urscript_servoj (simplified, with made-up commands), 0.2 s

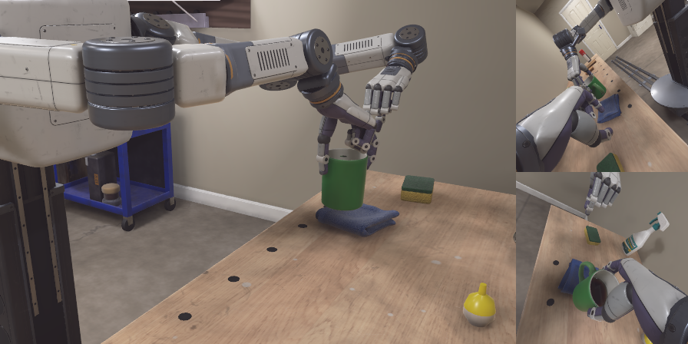R joints 89 -4 -88 78 -108 59 -152, 513 228 139, -1 -1 -100, 52 85 -1, 70, tips 16 7 125, 24 92 126, 6 92 125, -10 42 56, -22 42 51. L joints 59 64 -38 59 119 -112 -92, 490 466 162, -2 -25 -97, 10 96 -25, 21, tips 15 -22 124, 15 -72 125, 6 -43 74, -10 -40 66, -21 -39 60. Torso joints 713. Base. Camera 817 -603 404, -48 82 -31, 86 50 1
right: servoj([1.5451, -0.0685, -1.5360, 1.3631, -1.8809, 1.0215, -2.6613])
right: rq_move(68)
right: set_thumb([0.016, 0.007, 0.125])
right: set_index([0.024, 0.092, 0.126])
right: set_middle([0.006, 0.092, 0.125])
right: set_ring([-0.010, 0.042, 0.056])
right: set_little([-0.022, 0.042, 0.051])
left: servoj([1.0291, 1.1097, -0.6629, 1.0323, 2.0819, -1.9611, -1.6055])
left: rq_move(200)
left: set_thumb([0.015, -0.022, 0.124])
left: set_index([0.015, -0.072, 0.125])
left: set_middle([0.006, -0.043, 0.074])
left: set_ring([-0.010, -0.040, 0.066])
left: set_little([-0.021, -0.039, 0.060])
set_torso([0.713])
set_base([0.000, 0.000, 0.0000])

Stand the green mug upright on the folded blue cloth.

right: servoj([1.5283, -0.2088, -1.5392, 1.1692, -1.8611, 0.9869, -2.7413])
right: rq_move(108)
right: set_thumb([0.017, 0.042, 0.119])
right: set_index([0.023, 0.077, 0.127])
right: set_middle([0.006, 0.074, 0.123])
right: set_ring([-0.010, 0.043, 0.056])
right: set_little([-0.022, 0.042, 0.050])
left: servoj([1.0260, 1.1124, -0.6614, 1.0379, 2.0853, -1.9585, -1.6033])
left: rq_move(199)
left: set_middle([0.006, -0.043, 0.075])
set_base([0.000, 0.000, 0.0002])
